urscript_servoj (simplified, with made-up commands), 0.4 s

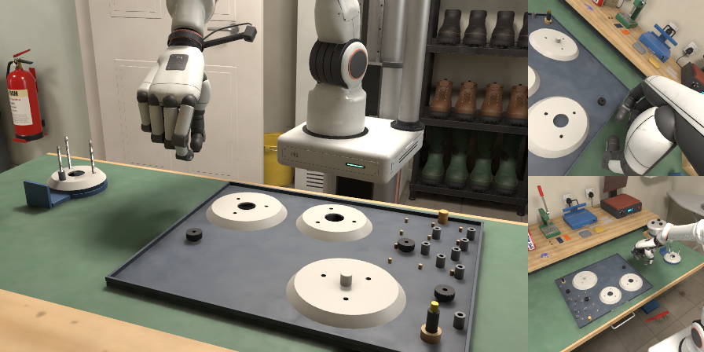R joints 16 7 116 33 39 -78, 613 -48 935, 1 3 -100, 94 35 2, 16, tips 24 40 155, 25 93 156, 9 62 105, -14 57 94, -31 55 84. Torso joints 440. Base. Camera 1359 528 1263, -81 -46 -36, -50 87 0
servoj([0.2759, 0.1160, 2.0159, 0.5826, 0.6824, -1.3568])
rq_move(226)
set_thumb([0.024, 0.040, 0.155])
set_index([0.025, 0.093, 0.156])
set_middle([0.009, 0.062, 0.105])
set_ring([-0.014, 0.057, 0.094])
set_little([-0.031, 0.055, 0.084])
set_torso([0.440])
set_base([0.000, 0.000, 0.0000])

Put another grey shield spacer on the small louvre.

servoj([0.0803, 0.0608, 2.1219, 0.6139, 0.5780, -1.2729])
set_little([-0.030, 0.055, 0.084])
